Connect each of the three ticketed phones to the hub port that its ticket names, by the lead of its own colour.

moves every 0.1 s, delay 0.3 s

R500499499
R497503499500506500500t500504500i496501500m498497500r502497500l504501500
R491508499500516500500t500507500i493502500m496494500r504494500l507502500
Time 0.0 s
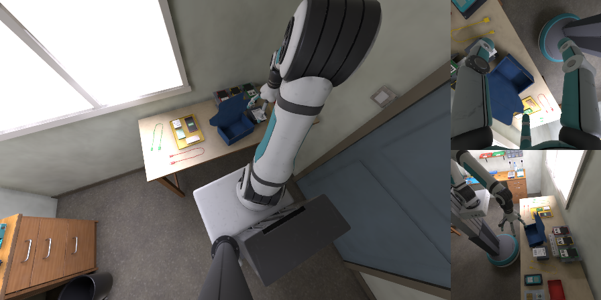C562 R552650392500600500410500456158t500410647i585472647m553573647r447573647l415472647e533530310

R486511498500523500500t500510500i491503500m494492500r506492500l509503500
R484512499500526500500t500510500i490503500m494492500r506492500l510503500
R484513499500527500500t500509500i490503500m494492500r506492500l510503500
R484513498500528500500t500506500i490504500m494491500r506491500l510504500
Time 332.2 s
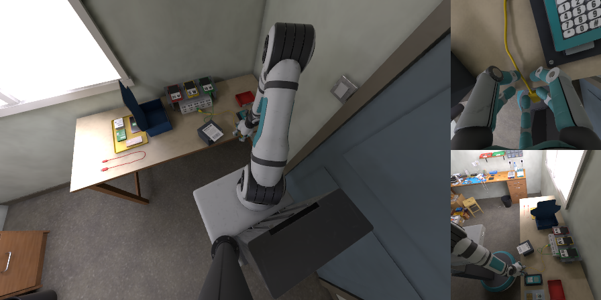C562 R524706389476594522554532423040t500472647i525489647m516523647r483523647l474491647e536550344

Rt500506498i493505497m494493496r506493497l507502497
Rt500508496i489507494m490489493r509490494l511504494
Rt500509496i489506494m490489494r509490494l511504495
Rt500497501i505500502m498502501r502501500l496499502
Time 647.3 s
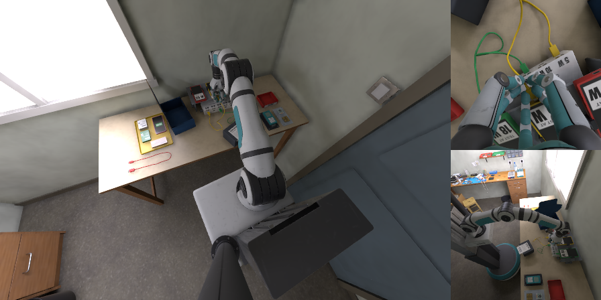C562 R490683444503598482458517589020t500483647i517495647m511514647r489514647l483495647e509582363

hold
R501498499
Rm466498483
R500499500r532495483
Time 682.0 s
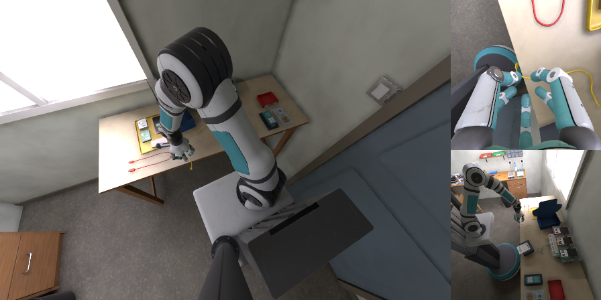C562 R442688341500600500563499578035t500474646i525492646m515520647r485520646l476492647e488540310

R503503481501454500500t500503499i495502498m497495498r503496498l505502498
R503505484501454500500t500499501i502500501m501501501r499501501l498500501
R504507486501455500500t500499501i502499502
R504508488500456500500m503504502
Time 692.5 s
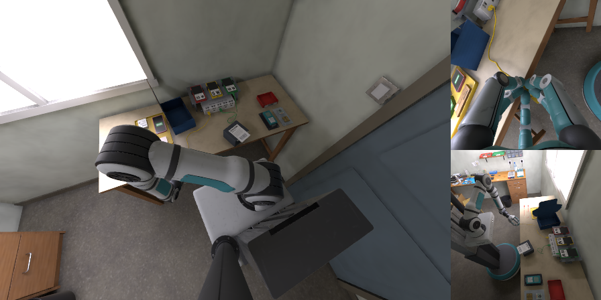C562 R448705337518565574476576439012t500485645i510496643m508510644r491511644l489496644e455565289

R507485512480513506500i499501500
R509485513481515507500r503497499
R510484514483516508500t500503499i497501499m497496498r504497498l503501499
R511484514485517508500i498501499m497497498r503497498l502501499
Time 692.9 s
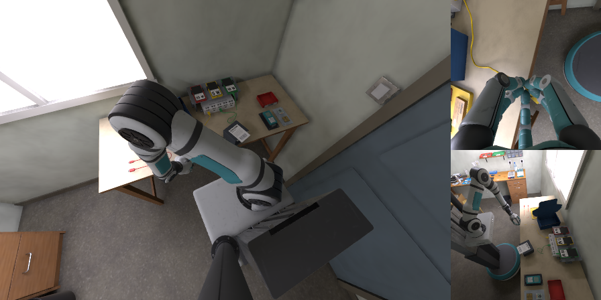C562 R450700340522585548460553425011t500486645i510496644m508510645r491511645l489496644e468551301

R512485515487517507500
R513485516488518507500i498501499m497497498r503497498l502501499
R515485516489518507500
R515486516491517507500
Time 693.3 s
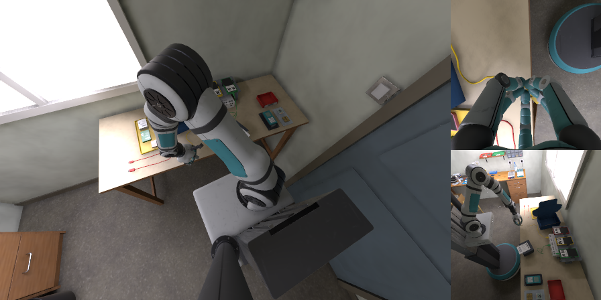C562 R454694346520595522437530428010t500486645i509497644m508510645r491510645l490496644e481543309

R515487515492517506500
R514488514493516506500
R512489513494514505500
R511491511495512504500
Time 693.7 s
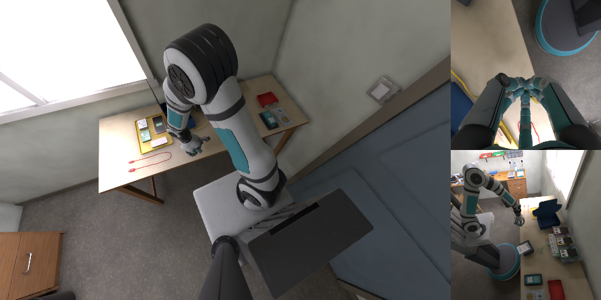C562 R459689351514599506420515442010t500486645i509497644m508510645r491510645l490496644e489540313

R510492509495510504500
R508493507496507503500
R507494506497505502500
R505496504498504502500
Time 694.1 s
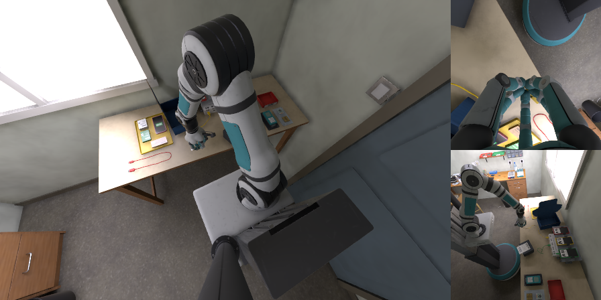C562 R464684357506600494408503460010t500486645i509497644m508510645r491510645l490496644e498538317

R504497503499504501500
hold
hold
hold
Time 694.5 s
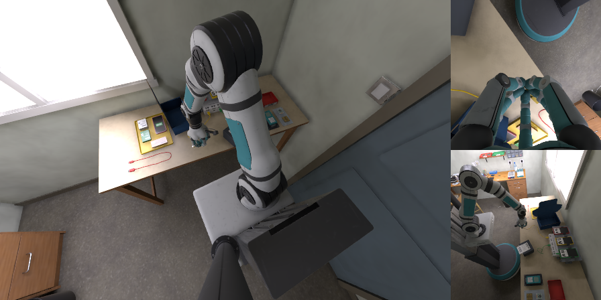C562 R465683359503599490406499466010t500486645i509497644m508510645r491510645l490496644e500538318

R503499501499502501500
R505498503499503501500
R507498506500505501500
R508497507501507501500
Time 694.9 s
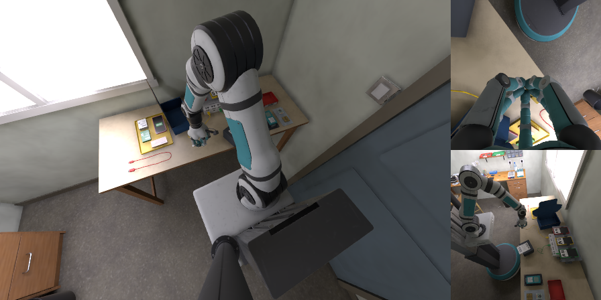C562 R466683359502599489405499468010t500487645i509497644m508510645r491510645l490496644e500538319

R511497509500509501500
R513496511500510501500
R515496514500513502500
R517495517500516502500
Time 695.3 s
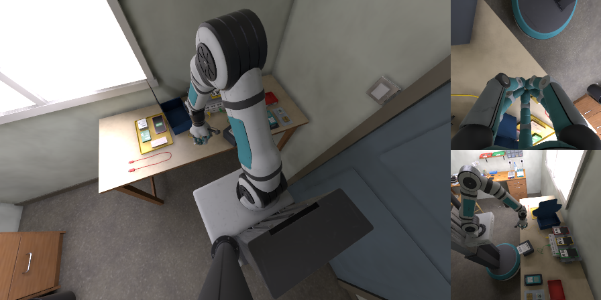C562 R469682363500599489403498477010t500487645i509497644m508510645r491510645l490496644e503537319

R519494520500518502500
R520494523500519503500
R520495526500521503500t500504498i496502498m496495497r504496497l503501498
R519495529500523502500t500499502i504499503m500502502r500502502l496499503
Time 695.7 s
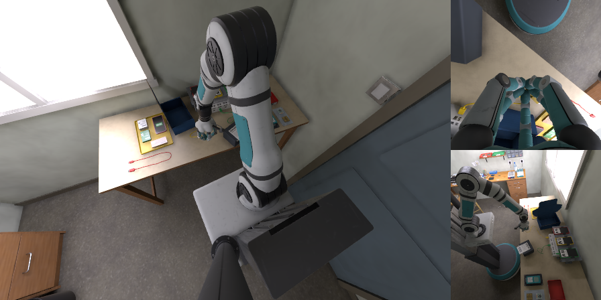C562 R475680370495599490400495500010t500487645i509497644m508510645r491510645l490496644e507537321

R517495531500524502500t500500501m501502501r500501501l497499502
R515497533500525502500t500502499i498501499m497497498r503498498l502501499
R513498535501526501500t500502500i501500501m499499500r501500500l499500501
R511498537501526500500t500501499i499501499m499499499r502499499l500501500
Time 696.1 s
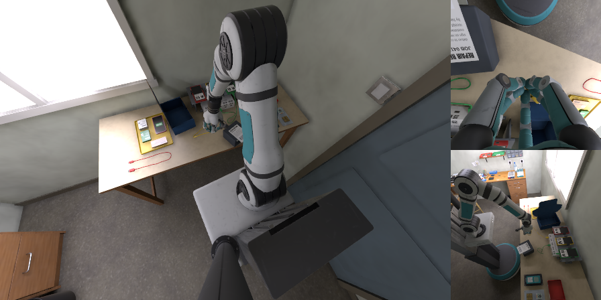C562 R482678380489599492405492529012t500486646i510496645m508511646r491511646l489496645e511538324

R509499538500525500500t500505498i494502497m496495497r505495497l505502498
R508500539500525500500t500509495i488504493m492489492r509489493l512504493
R506501538500523500500t500510495i486504492m491488492r510488492l513504492
R504501524501514500500t500498501i503499502m500502501r500502501l497499502
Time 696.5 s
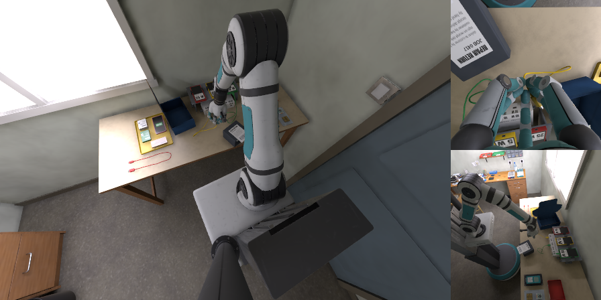C562 R487678398485599497425490566010t500487646i510497645m508510646r491511646l488496645e514542332

Rt500499500i501500500m500501500r500501500l498500501
R501499499t500504498i495502497m496496497r504495497l504502498
Rt500509495i488504492m491489492r509489492l512504493
R501499499500500500500t500510495i487504492m490488491r510488491l513504492
